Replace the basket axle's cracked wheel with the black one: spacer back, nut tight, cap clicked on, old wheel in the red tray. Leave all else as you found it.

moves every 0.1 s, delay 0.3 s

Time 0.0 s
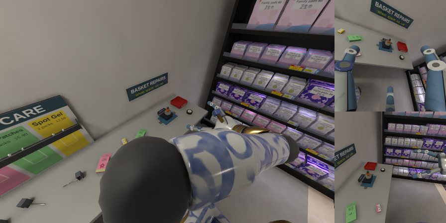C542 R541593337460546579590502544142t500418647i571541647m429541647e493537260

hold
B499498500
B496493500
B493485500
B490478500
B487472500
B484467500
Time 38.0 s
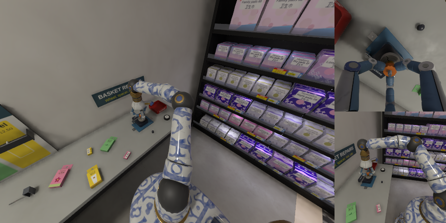C542 R450645397500600500474500403021t500480632i515509633m484508632e516576348

R501500499500452500500e505511505
R501500500500463500500
R501500500500479500500t500509494i488491491
hold
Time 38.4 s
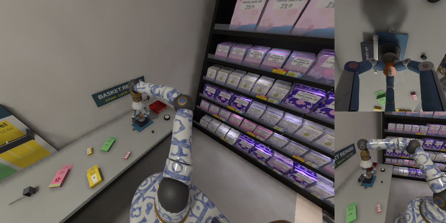C542 R450645397500600500552500415021t500480632i516509633m485508632e518581351

R501500499500499500500
Rt500508495i490492493m512497493
Rt500506497i492494495m509498495
R501500500500502500500t500502499i497498499m503499499
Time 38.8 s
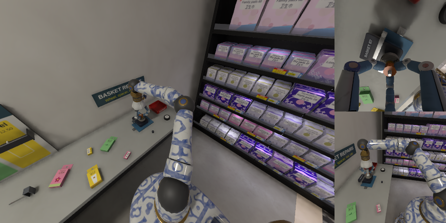C542 R450645397500600500567500426021t500480632i516508632m485508632e518583351

R501500500500505500500t500499500i500501500m499500500
R500500500500514500500t500499500i501501500m499501500
R500501499500525500500t500499500i501501500m499501500
R500501499500540501500t500498500i502502500m498501500e499493497
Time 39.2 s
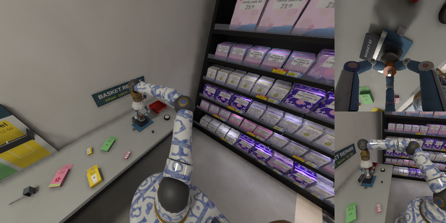C542 R450645397500600500565500424022t500479633i516508633m484508632e518582351

R499500500500552501500t500494500i506504500m494503500
R499499500500557501500i505504500e495489494
R499499500500559500500t500498500
R500499500500559500500
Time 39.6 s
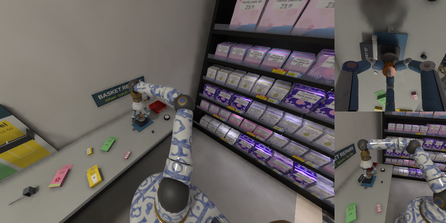C542 R450645396500600500517500401029t500476633i519510633m481510632e517579349

R499499501500558501500e494488494
R499500500500558501500
R499500501500559501500
R499499501500559500500e491489493
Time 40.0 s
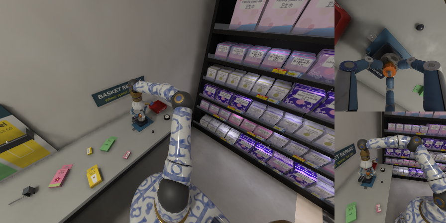C542 R450645397500600500436500423036t500474633i523513633m478512632e514573347

R500499501500558500500
R501500501500559501500
R500499501501559501500e491490493
R500499501500558501500
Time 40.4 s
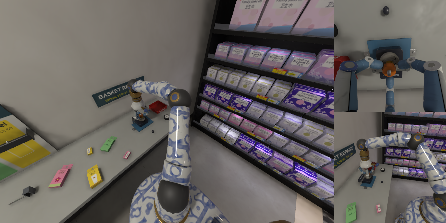C542 R450645397500600500400500499036t500474633i523513633m477512632e510569344

R500500501500558501500
R501499500500558501500
R501499500500558501500e490492493
R501500500500559501500
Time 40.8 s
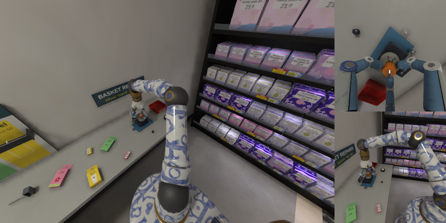C542 R450645398500600500435500576036t500474633i523513633m477512632e506564340

R501500500500559500500
R500499499500559500500e490494494
R500499500500559501500
R501500500500558501500
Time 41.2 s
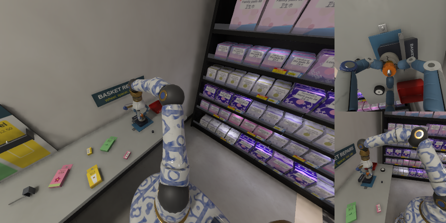C542 R450645398500600500515500599036t500474633i523513633m477512632e501560337

R500500499500558501500
R500499499500558501500
R501499499500558501500e491495494
R500500499500559500500
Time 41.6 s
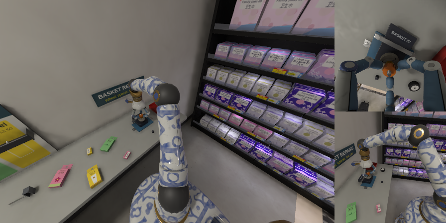C542 R451645398500600500586500552036t500474633i523513633m477512632e497558334

R500500499500557500500
R500499499500548500500
R500499499500537501500
R500500500500520500500
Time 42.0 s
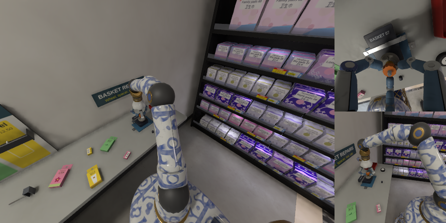C542 R451645397500600500595500469036t500474633i523513633m477512632e492556331

R500500500500507500500
hold
hold
R500500500500501500500t500506500i495497499m504498500
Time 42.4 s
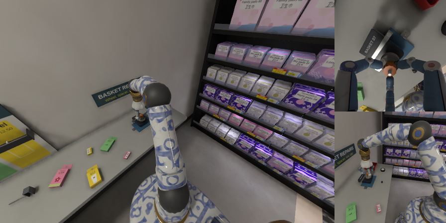C542 R451645397500600500579500438036t500474633i523513633m477512632e490555330

R500500500500502500500
R500500500500500500500i495497500m504498500
R500500500500498500500t500503500i496498500m504498500e503501502
R500500500500496500500t500498500i496498500m504498500e504501503
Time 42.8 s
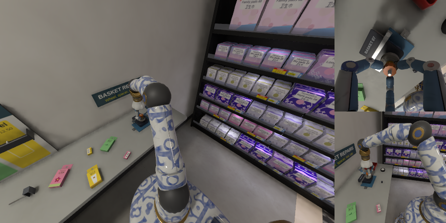C542 R451645397500600500578500437029t500478633i519511632m480511632e490555329

R500500500500494500500i496497500m504498500
R500500500500485500500t500501499i498498499m502499499
R500500500500474500500t500507497i493496495m507496495
R500500501500460499500t500510495i488493491m512494492
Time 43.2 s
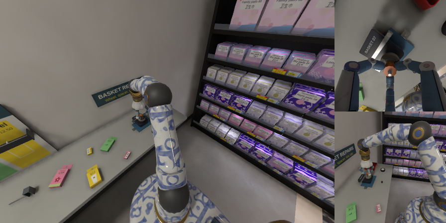C542 R451645397500600500581500441024t500478633i516509633m483509633e491556330

R500500501500448499500t500509495i487492490m513494491
R500499501500443500500e513505507
R500499501500442500500i488491491
R500499501500441499500
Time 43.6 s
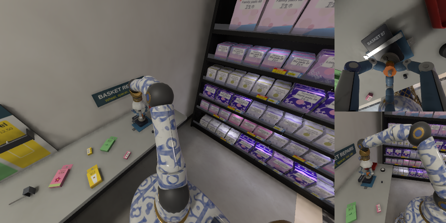C542 R451645397500600500600500493021t500481632i515510632m483508632e493556332

R500499501500441499500e511506508
R500499501500441500500
R499500501500442500500
R499500501500442499500e511508508
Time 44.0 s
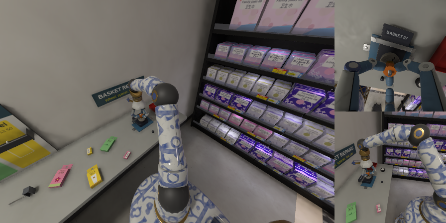C542 R451645397500600500570500572021t500481632i515510632m483508632e498558335

R499500501500442499500
R499500501500442499500
R499500500500441499500e511509508
R499500500500442499500m513496492
